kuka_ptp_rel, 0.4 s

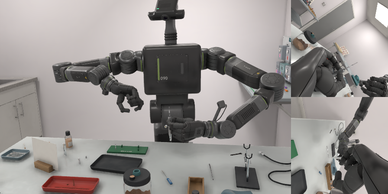R joints 49 82 -51 135 104 -36 -77, 361 -178 188, 66 24 -71, -26 96 8, 7, tips 17 31 106, 18 63 107, 6 43 74, -10 41 66, -21 39 59. L joints 70 37 -102 92 -135 -35 -61, 438 -43 176, -39 -90 17, -92 39 -3, 0, tips 18 -35 106, 19 -55 108, 7 -45 62, -11 -43 55, -23 -42 51. Torso joints 369. Base. Camera 1377 -72 502, -97 -5 -24, -4 100 -4

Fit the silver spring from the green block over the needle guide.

R: PTP_REL {A1 -1.54, A2 -1.34, A3 -1.92, A4 -11.06, A5 9.52, A6 -18.82, A7 0.11}
R: GRIP(7.3)
L: PTP_REL {A1 6.78, A2 -5.95, A3 -8.48, A4 -10.75, A5 -8.61, A6 -14.16, A7 14.30}
